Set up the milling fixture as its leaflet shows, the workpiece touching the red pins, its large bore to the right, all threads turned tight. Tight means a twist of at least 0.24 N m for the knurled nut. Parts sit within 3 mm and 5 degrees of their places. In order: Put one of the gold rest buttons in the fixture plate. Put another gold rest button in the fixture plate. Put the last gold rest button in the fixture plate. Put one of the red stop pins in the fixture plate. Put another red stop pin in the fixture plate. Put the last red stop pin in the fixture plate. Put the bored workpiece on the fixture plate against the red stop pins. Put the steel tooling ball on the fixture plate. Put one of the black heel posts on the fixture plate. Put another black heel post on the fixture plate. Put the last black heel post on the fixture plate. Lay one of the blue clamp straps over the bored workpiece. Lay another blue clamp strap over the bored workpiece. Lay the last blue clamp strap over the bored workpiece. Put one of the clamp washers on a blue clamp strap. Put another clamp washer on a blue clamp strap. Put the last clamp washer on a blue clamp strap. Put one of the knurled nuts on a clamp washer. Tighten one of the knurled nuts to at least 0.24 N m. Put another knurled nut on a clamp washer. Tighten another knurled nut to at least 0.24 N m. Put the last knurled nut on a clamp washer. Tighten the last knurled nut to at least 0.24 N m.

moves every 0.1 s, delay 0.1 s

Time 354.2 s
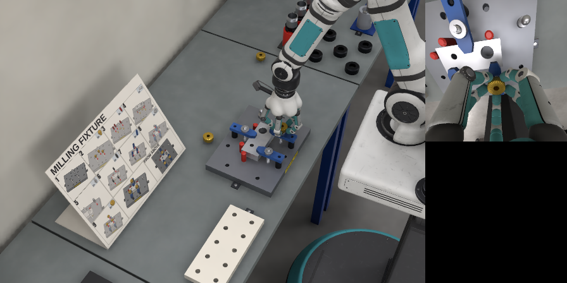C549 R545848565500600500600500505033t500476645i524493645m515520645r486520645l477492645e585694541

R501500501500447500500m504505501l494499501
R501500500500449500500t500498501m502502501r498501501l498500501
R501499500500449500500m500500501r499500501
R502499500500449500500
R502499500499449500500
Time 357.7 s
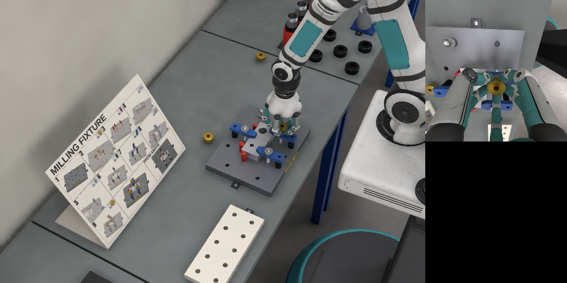C549 R545848565500600500505500400027t500478646i521492645m513518646r488517646l479494646e584694541

R502498500500550500500t500522486i472512480m482473477r517474479l530508479
R502498500500550500500
R502498500500550500500l530507480
R502498500500550500500
R502498500500550501500
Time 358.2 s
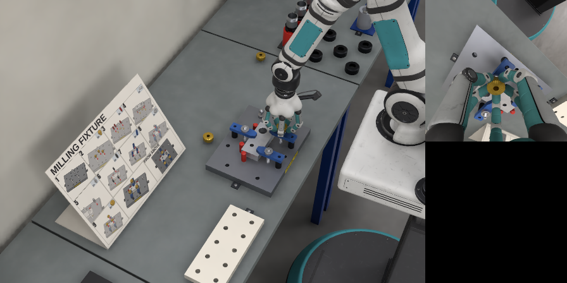C549 R545848565500600500422500437026t500478645i520493645m512517646r488517646l479494646e584694541

R502498500500550501500
R502498500500547500500
R501498500500541500500
R501498500500537500500
R501498500500535500500t500520488i475512483m485474480r517476481l528506482
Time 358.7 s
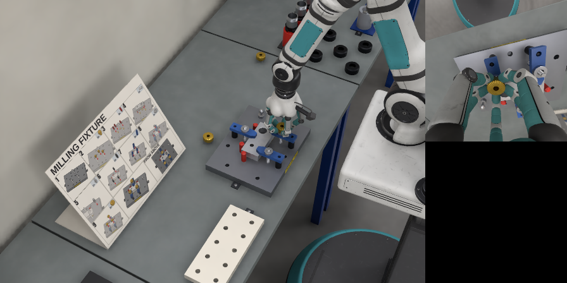C549 R545848565500600500402500520026t500478645i520493645m512518646r488517646l479494646e584694541

R501498500500534500500t500515492i482510489m489479486r513482487l522504488
R501498500500534500500
R501498500500535501500
R501498500500535501500r512481487l522503487
R501498500500534500500
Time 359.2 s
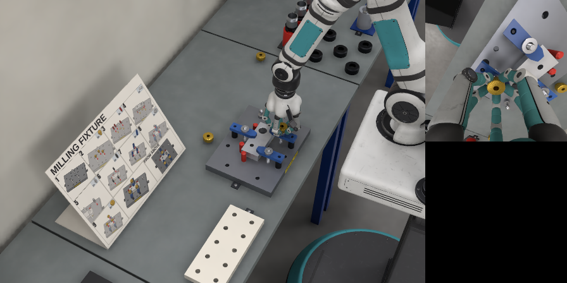C549 R545848565500600500434500576027t500478646i521493645m513517646r488517646l479494646e584694541

R501498499500534500500i481511488
R501498499500530500500t500518490i478512486m486477483r513479485l525504485
R501498500500522500500t500520488i476513483m484475480r515476482l528505482
R501498500500515500500t500522486i473514480m482473477r516474479l531505479
R501498499500512501500
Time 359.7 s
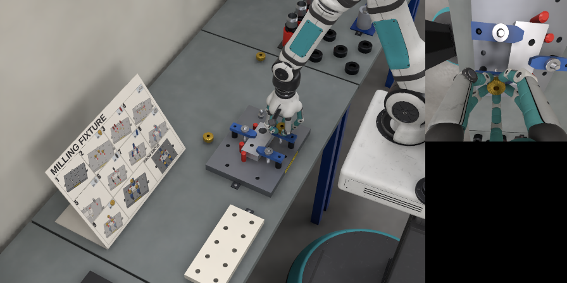C549 R545848565500600500484500599027t500478646i521492645m513517646r489517646l479494646e584694542

R501498500500512501500
R501498500500512500500t500521487i473515481l530504480
R500498500500512500500
R500498500500512500500
R500498500500512500500i474516481r515473480l531502480
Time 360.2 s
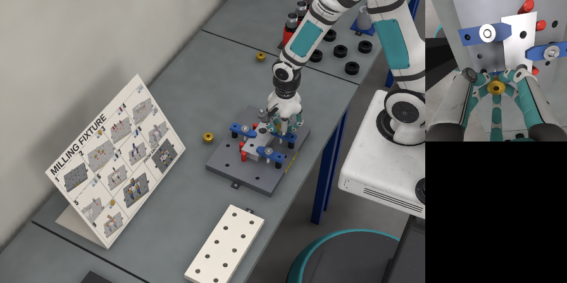C549 R545848565500600500506500600026t500478645i521492645m513517646r489518645l480495645e584694542

R500498500500512500500
R500498500500512500500
R501499500500499500500
Ri474517481m480474478r514473480l531501480
hold
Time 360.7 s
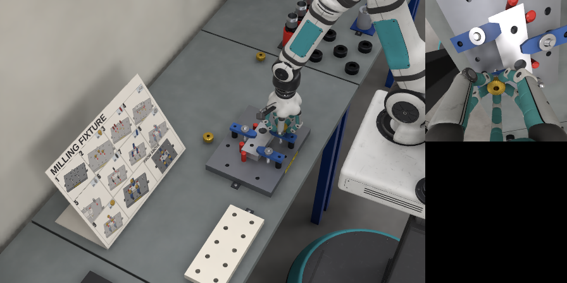C549 R545848565500600500520500598026t500478645i521492645m513517646r489517645l480495645e584694542

hold
hold
R501499500500514500500
R501499500500528501500
R501498500500533501500
R500498500500533500500i474518481m480474477
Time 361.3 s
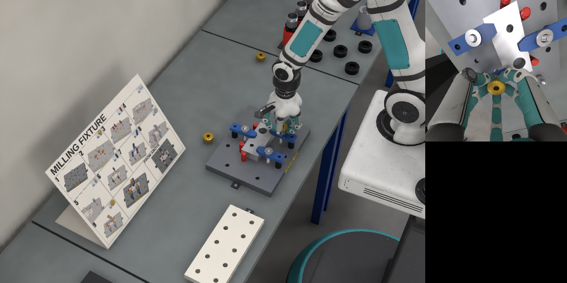C549 R545848565500600500536500593026t500478645i521492645m514517646r489517645l480494645e584694542

R500498500500534500500i474520480r512472480l531501480
R500498500500533500500
R500498500500525500500i475523480m476476477r509469480
R500498501500517500500
R501499500500499500500i476525479m474478477r506467479l530499480
